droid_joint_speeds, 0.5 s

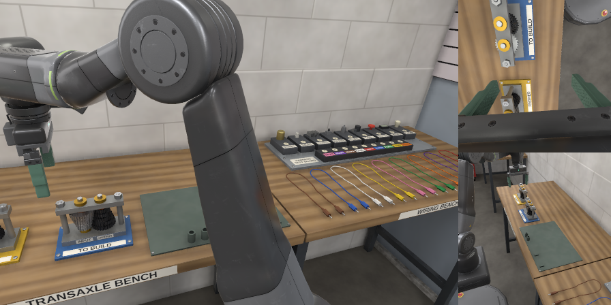R joints -46 31 62 0 87 135, 483 339 226, 0 0 -100, -100 -1 0, 110. Torso joints 429. Base. Camera -138 215 564, 82 -36 -45, -38 -92 6

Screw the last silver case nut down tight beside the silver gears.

done
